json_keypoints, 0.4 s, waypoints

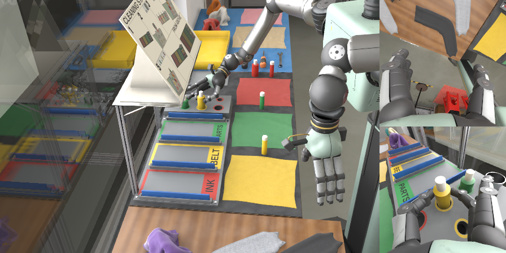R 507 -475 82, 72 60 -35, 64 -77 -2, 27, tips 0 -24 144, 23 83 143, 0 21 146, -23 78 145. L 380 410 376, 0 0 -100, 0 -100 0, 126, tips 0 76 145, 23 -74 147, 0 -74 147, -23 -74 147. Base. Camera 765 1136 1097, -10 -81 -58, -98 17 -7
{"right": {"points": [421.4, -547.1, 124.7, 492.2, -456.6, 82.9, 522.3, -493.0, 81.9], "thumb": [0.0, -24.2, 144.4], "index": [23.0, 83.4, 143.4], "middle": [0.0, 20.7, 146.0], "ring": [-23.0, 78.5, 144.7]}, "left": {"points": [380.3, 410.5, 495.8, 380.0, 337.4, 375.9, 380.1, 483.5, 375.8], "thumb": [0.0, 75.7, 144.9], "index": [23.0, -74.1, 146.5], "middle": [0.0, -74.1, 146.5], "ring": [-23.0, -74.1, 146.5]}, "base": [0.0, 0.0, 0.000]}

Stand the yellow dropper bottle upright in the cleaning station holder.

{"right": {"points": [420.6, -546.3, 113.5, 496.8, -461.7, 72.2, 517.4, -487.0, 71.2], "thumb": [0.0, -10.2, 139.8], "index": [23.0, 88.8, 139.6], "middle": [0.0, -0.8, 138.1], "ring": [-23.0, 78.1, 144.8]}, "left": {"points": [380.0, 410.5, 496.0, 379.8, 337.4, 376.0, 379.8, 483.5, 376.0]}}
